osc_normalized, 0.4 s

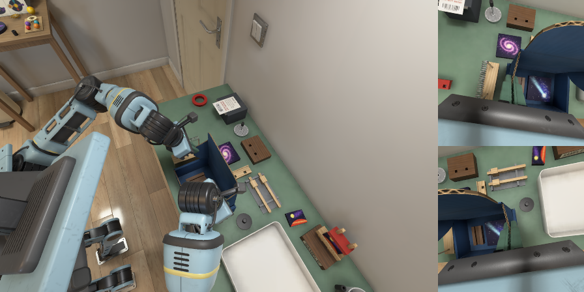R 639 -125 173, 42 3 -91, 7 -100 0, 2. L 627 90 175, 49 -2 -87, -6 -100 -1, 2. Base. Camera 507 -267 814, 27 45 -85, 90 -43 6

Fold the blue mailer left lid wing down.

[-0.135, 0.031, -0.090, 0.033, -0.356, -0.216, 1.00, -0.137, -0.043, -0.112, -0.035, -0.357, 0.194, 1.00, 0.000, 0.000, 0.000]
